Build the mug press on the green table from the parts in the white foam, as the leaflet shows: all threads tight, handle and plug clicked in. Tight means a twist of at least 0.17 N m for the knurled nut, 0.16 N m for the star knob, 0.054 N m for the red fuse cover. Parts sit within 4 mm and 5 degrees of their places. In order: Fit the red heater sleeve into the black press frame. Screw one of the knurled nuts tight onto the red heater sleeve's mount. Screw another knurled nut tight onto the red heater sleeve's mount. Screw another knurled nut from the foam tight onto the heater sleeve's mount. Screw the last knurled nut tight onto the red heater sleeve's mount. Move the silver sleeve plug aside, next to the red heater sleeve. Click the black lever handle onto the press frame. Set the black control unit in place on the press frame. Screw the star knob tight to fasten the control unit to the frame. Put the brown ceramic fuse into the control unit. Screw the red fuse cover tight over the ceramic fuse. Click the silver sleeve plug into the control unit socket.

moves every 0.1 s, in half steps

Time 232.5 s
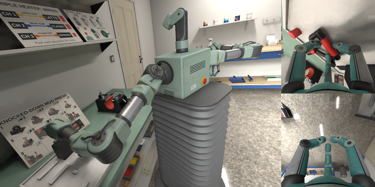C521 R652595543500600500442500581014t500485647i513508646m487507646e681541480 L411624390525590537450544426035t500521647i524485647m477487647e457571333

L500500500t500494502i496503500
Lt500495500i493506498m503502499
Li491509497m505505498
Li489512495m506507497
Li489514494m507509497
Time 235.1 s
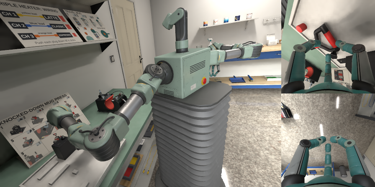C521 R652595543500600500442500581014t500485647i513508646m487507646e681541480 L411614391518594529449534421046t500532647i527485647m473485647e456567332

L505504507483498509500
L503504506483498509500
L505506507484496512500
L503506506485496511500
hold
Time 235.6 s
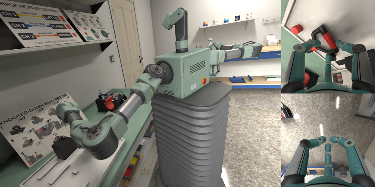C521 R652595543500600500442500581014t500485647i513508646m487507646e681541480 L412616392510598518449521416047t500532647i527484647m472485647e455565332

L501500501494500503500
hold
L500498500499500501500
hold
hold
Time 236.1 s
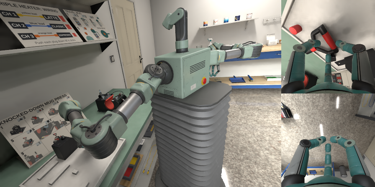C521 R652595543500600500442500581014t500485647i513508646m487507646e681541480 L412616392509598515449517416047t500532647i527484647m472485647e455565333

hold
L503510503
L504522504e502516504
L506532505
L506532505
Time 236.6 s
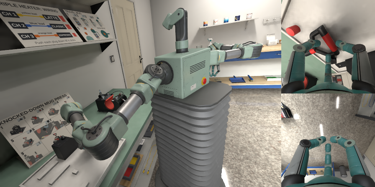C521 R652595543500600500442500581014t500485647i513508646m487507646e681542480 L412620393509598515449517416047t500532647i527484647m472485647e455566333

L504532504
L504530504
L503520503
hold
hold
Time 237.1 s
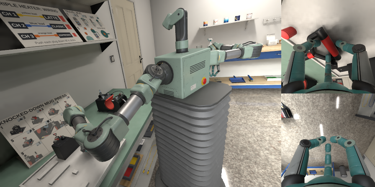C521 R652595543500600500442500581014t500485647i513508646m487507646e681541480 L413625393509598515449517416047t500532647i527484647m472485647e455568333

hold
Lt500497500i497502500m504502500
Lt500489500i491505500m506503500
Li495503500
Lt500497500i495503500m506503500
Lt500497498i496503498m504502498
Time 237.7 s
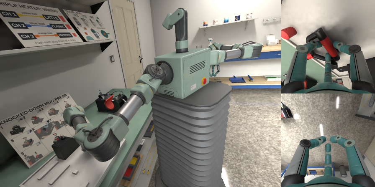C521 R652595543500600500442500581014t500485647i513508646m487507646e681541480 L413625393509598515449517416035t500525647i522487647m478487648e455568333

Lt500489495i486509493m514508493
Lt500480491i478514487m521513488
Lt500476488i474517483m524516484
Lt500475487i479516486m519515487
L500486500t500477489i487516490m512514491
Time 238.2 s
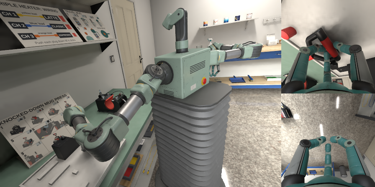C521 R652595543500600500442500581014t500485647i513508646m487507646e681542480 L413625393509598515449517416018t500524646i509489642m490490642e455568333

L500470500t500478490i493515494m507514495
L500454500t500479490i495515495m506514495
L501448499i496515495m505514495e493482499
L501446499t500480491i497515495m503513495e493482499
L501450499t500481492i499514496m501513497e493488502
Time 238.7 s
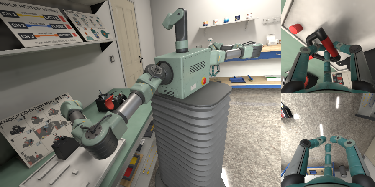C521 R652595543500600500442500581014t500485647i513508646m487507646e681542480 L413616393508598515449517416019t500524647i510490643m489490643e454565333

L503462500t500482492i501514497m499512498e494488500
Li502513498m497512498
Lt500482492i503512498m496511498
L500496500t500483493i504511499m496510499
R501498499
hold
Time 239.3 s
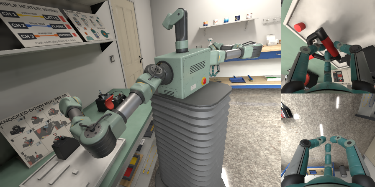C521 R652595543500600500442500581014t500485647i513508646m487507646e681542480 L413613393509598515449517416020t500525647i511490644m488491644e454564333

L501490501
L499470507500502500500
L498450526494508503500
L491442560488518510500
L487442594480528519500i504510499m496509500
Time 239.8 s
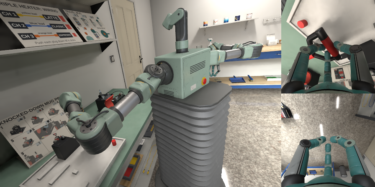C521 R652595543500600500442500581014t500485647i513508646m487507646e681541480 L412607397507599512445514417020t500525647i511491644m488491644e449559335

L484444618476536524500
L485444627473538524500
L485444630473540524500t500484493m496508499
L486446631474540525500i504509499
L486446631480540528500e427404642
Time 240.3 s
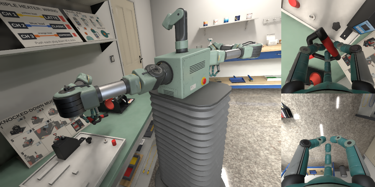C521 R652595543500600500442500581014t500485647i513508646m487507646e681541480 L408595423490599493425488435021t500525647i511490644m488491644e427536358

L486446631483540531500e443420643
L486444628485540532500t500483493i503510499m496509499e459426641
L486444628485540532500
L486444628485540532500
L485446627486540533500
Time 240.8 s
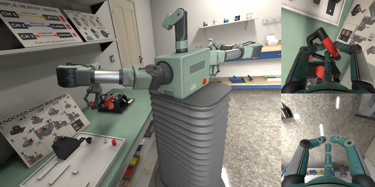C521 R652595543500600500442500581014t500485647i513508646m487507646e681542480 L404585447467594487416465459021t500525647i511490644m488491644e418519389

L486446625489540536500
L486446625493538537500
L485446624496540537500e519448610
L485446624499540537500
L483444623499540537500
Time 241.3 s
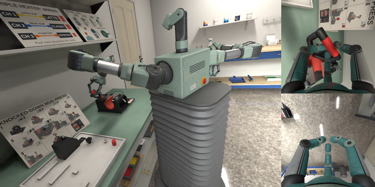C521 R652595543500600500442500581014t500485647i513508646m487507646e681541480 L400574475441581494420441487021t500525647i511490644m488491644e421508414

L483446623499540537500
L483446623502540537500
L483446623505540537500
L482446621507540536500
L482446621510540536500
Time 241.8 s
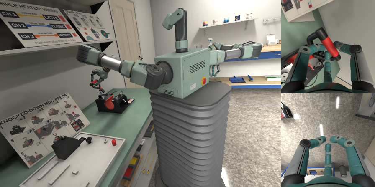C521 R652595543500600500442500581014t500485647i513508646m487507646e681541480 L395561505422560516440420509021t500525647i511490644m488491644e426504430

L482446618510540536500
L484454610510538534500
L487474586508530527500e509514538
L491492557508520518500e508508527
L494500527505510510500
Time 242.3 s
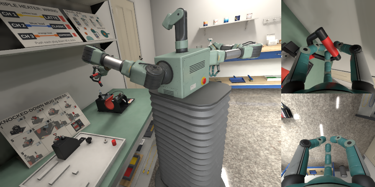C521 R652595543500600500442500581014t500485647i513508646m487507646e681541479 L392554527417541539462409516021t500525647i511490644m488491644e428507439

hold
L499496499501502501500
hold
hold
hold
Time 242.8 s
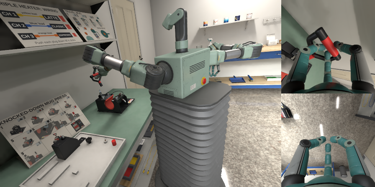C521 R652595543500600500442500581014t500485647i513508646m487507646e681542479 L392554529418539541464408515021t500525647i511490644m488491644e428507439

hold
L500498494
L498498493
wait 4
R500498497
R500502497
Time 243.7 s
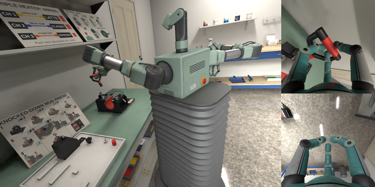C521 R652595543500600500442500581014t500485647i513508646m487507646e681542479 L392554529418539541464408515021t500525647i511490644m488491644e428507439

R500504497e499508504 L501496496e503502503
R500508497e499512504 Le504504501
R500512497e499518504 Le504508498
R500516497e499520504 L500496497e504512498
R500520497e499524504 Le504514498
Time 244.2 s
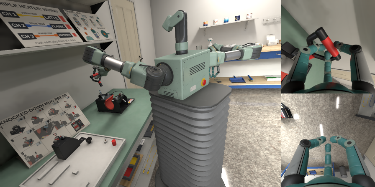C521 R652598543500600500442500581014t500485647i513508646m487507646e681544479 L392554529418539541464408515021t500525647i511490644m488491644e429508439

R500524497e499526504 Le506516497
R500528497e500530503 Le506516497
R500532497e500534503 Le507520495
R500534497e500538503 Le507520495
R500538497e500542503 Le507524495
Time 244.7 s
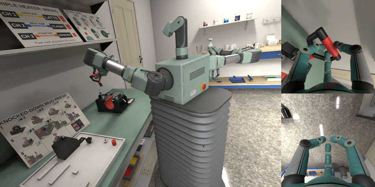C521 R652605543500600500442500581014t500485647i513508646m487507646e681551479 L392554529418539541464408515021t500525647i511490644m488491644e430511437

R500540497e499544504 Le507524495
R500544497e500546503 Le510526495
R500546497e500550503 Le510528495
R500548497e500550503 Le510530495
R500548497e500550503 Le511530497
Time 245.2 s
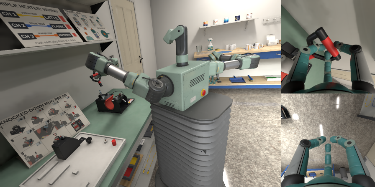C521 R652615543500600500442500581014t500485647i513508646m487507646e681561479 L392554529418539541464408515021t500525647i511490644m488491644e432516436

R500550497e500552503 L500494497e511530497
R500552497e500554503 Le511530497
R500554497e500554503 Le511530497
R500554497e500552503 Le513530498
R500552497e500552503 Le513532498
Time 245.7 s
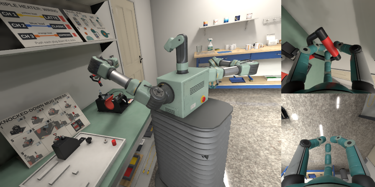C521 R652627543500600500442500581014t500485647i513508646m487507646e681572479 L392554529418539541464408515021t500525647i511490644m488491644e434522435

R500550497e500552503 Le513534498
R500550497e500554503 Le513534501
R500548497e500552503 Le513534501
R500548497e500552503 Le514534502
R500548497e500552503 Le514536502
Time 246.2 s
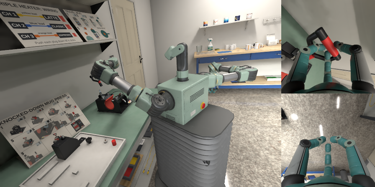C521 R652638543500600500442500581014t500485647i513508646m487507646e681583479 L392553529418539541464408515021t500525647i511490644m488491644e437529434

R500552497e500554503 Le514536502
R500548497e500552503 Le516536504
R500548497e500552503 Le516536504
R500548497e500552503 Le516538506
R499548499e499552504 Le516538506
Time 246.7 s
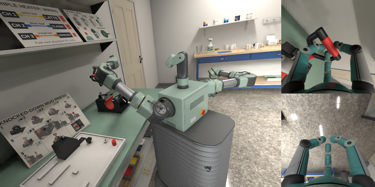C521 R652649543500600500442500581014t500485647i513508646m487507646e681594479 L392554529418539541464408515021t500525647i511490644m488491644e440537434

R500548500e499552504 Le517538508
R500546500e499550504 Le517538508
R501542499e500550503 L498498496e517538511
R500538497e500546503 Le517538511
R500536497e500542503 Le517534511
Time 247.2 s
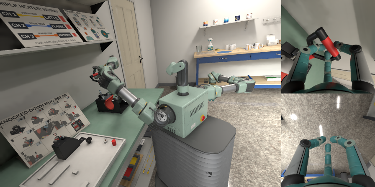C521 R652659543500600500442500581014t500485647i513508646m487507646e681605480 L392553529418539541464408515021t500525647i511490644m488491644e443544435

R500532497e500536503 Le515530511
R500528497e500532503 Le512524511
R500524497e500528503 Le510520509
R500522497e500524503 L501498496e509518508
R500518497e500520503 Le507516507
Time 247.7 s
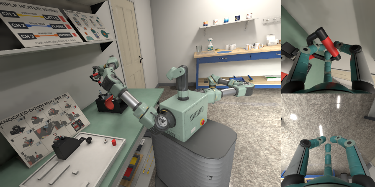C521 R652665543500600500442500581014t500485647i513508646m487507646e681612480 L392553529418539541464408515021t500525647i511490644m488491644e446550437

R499514499e500516503
R500510500e500512503 L500500497
hold
hold
L500498497
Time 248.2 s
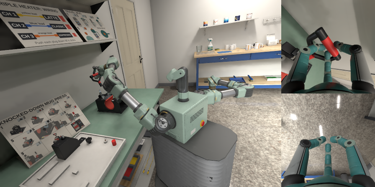C521 R652668543500600500442500581014t500485647i513508646m487507646e681614480 L392554529418539541464408515021t500525647i511490644m488491644e447551437

R500498497
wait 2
L501504496503500508500
L503510494508500518500
L501514493510500525500
L501514493511500526500
L503516494511500526500
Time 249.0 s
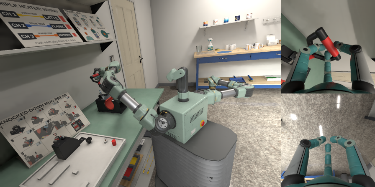C521 R652668543500600500442500581014t500485647i513508646m487507646e681614480 L392555528414527543475404511021t500525647i511490644m488491644e444552434

L503516494511500526500
L501516496511500526500
L501514496510500525500
L501510496508500518500
hold
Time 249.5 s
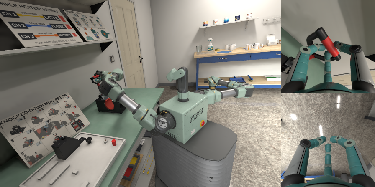C521 R652668543500600500442500581014t500485647i513508646m487507646e681614480 L392558528410508544493400504021t500525647i511490644m488491644e442554432

hold
hold
hold
L498504496
L498512496
L498516496501500501500
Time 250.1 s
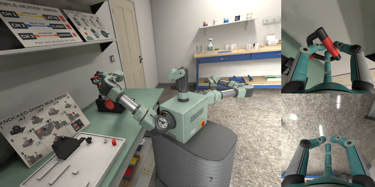C521 R652668543500600500442500581014t500485647i513508646m487507646e681614480 L392560528410506544495400503021t500525647i511490644m488491644e441554432

L498518496
L500518497
L500518497
L500512497
hold
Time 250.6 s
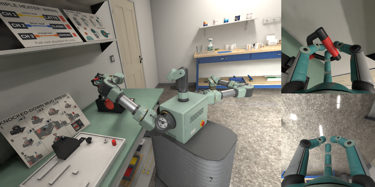C521 R652668543500600500442500581014t500485647i513508646m487507646e681614480 L392564528410505544495400502021t500525647i511490644m488491644e440555432

hold
hold
hold
L500508497
L500516497e503500503
L498524496e506498503
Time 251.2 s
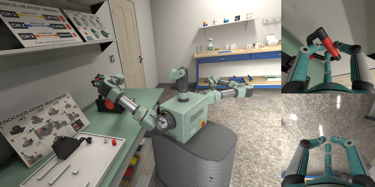C521 R652668543500600500442500581014t500485647i513508646m487507646e681614480 L392566528410505544495400502021t500525647i511490644m488491644e440556432

L501524496e507496504
L501526496e506496505
L501524496e507496507
L498522496499500499500e505498507
hold
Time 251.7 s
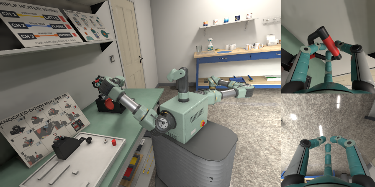C521 R652668543500600500442500581014t500485647i513508646m487507646e681614480 L392569528410504544496400502022t500528648i512494644m487494643e442554432

Lt500479491i503509499m498507500
Lt500477490i502509498m499507499
Lt500476490m499507499
hold
Lt500476490
L497516497i502507499m498506499
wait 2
L497514497
L496506496
L496500496
L497494497
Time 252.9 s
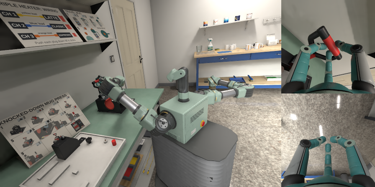C521 R652668543500600500442500581014t500485647i513508646m487507646e681614480 L392569528410504544496400502022t500529648i512495644m487495644e442554432

L497488497
L497482497
L498480496i502510497m499508498
hold
hold
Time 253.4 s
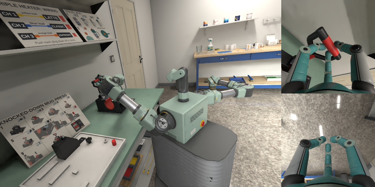C521 R652668543500600500442500581014t500485647i513508646m487507646e681614480 L392567528410506544495400503021t500526647i512492643m487492644e442553432

hold
Lt500477489i500513497m501511497
Lt500476489m501512497
L500496497t500476488
L500486497
